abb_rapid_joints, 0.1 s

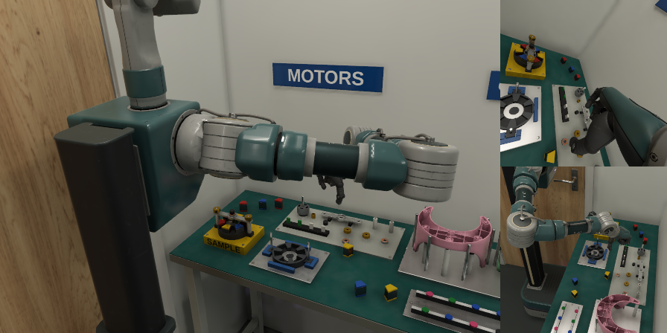R joints 68 76 -82 112 93 -43 -21, 480 -234 172, 1 1 -100, 64 77 2, 42, tips 15 5 123, 16 80 112, 6 44 75, -10 40 66, -22 39 60. Torso joints 769. Base. Camera -541 -541 737, 80 44 -41, 46 -89 -7
MoveAbsJ [68.0,76.2,-82.1,111.5,92.6,-42.9,-20.5], vmax, fine, tool0;
g_MoveTo 41.6;
Set_thumb [15.5,5.2,122.5];
Set_index [15.8,80.0,112.3];
Set_middle [6.0,43.6,74.7];
Set_ring [-10.1,40.3,66.3];
Set_little [-21.6,39.2,59.9];
Set_torso [768.6];
Set_base [0.0,0.0,0.0];

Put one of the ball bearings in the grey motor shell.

MoveAbsJ [63.6,73.5,-82.3,102.7,99.4,-40.1,-34.2], vmax, fine, tool0;
g_MoveTo 28.1;
Set_thumb [15.5,16.3,107.2];
Set_index [16.4,73.9,107.5];
Set_middle [6.0,43.6,74.6];
Set_ring [-10.2,40.5,66.3];
Set_little [-21.1,38.8,60.1];
Set_base [-0.1,-0.2,0.0];
